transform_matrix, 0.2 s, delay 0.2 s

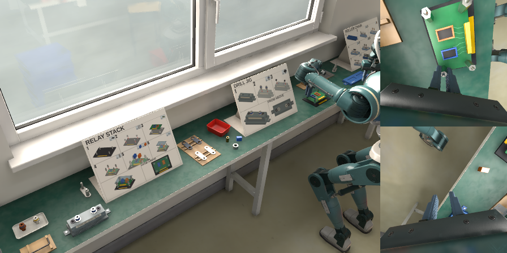R 300 -319 130, 1 0 -100, 72 70 0, 28. L 479 -7 46, 1 1 -100, -91 42 0, 12. Base. Camera -601 1675 1229, 64 -46 -61, -58 -81 0
right matrix: -0.696 0.718 0.007 0.300 0.718 0.696 0.000 -0.319 -0.005 0.005 -1.000 0.130; gripper: 0.028
left matrix: -0.423 -0.906 0.006 0.479 -0.906 0.423 0.009 -0.007 -0.011 -0.001 -1.000 0.046; gripper: 0.012
base: 0.000 0.000 0.000

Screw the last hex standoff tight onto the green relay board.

right matrix: -0.696 0.718 0.007 0.301 0.718 0.696 0.000 -0.319 -0.005 0.005 -1.000 0.130
left matrix: -0.740 -0.672 0.005 0.480 -0.672 0.740 0.005 -0.007 -0.007 0.001 -1.000 0.046; gripper: 0.000
